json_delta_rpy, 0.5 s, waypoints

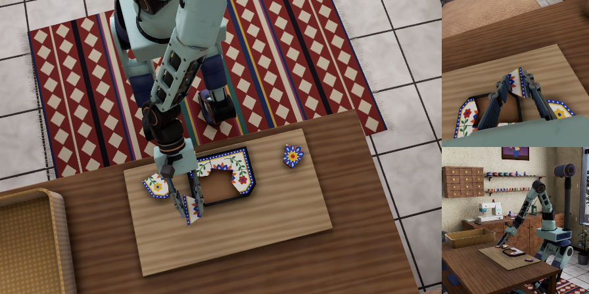R 545 -62 85, 75 -1 -66, -1 -100 0, 34. Camera 638 -12 1062, -23 7 -97, 27 96 1

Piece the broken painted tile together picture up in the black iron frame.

{"arm": {"position": {"x": -4.3, "y": 34.9, "z": 0.1}, "rotation": {"roll": 0.2, "pitch": -0.1, "yaw": 34.6}, "grip": 0.15}}
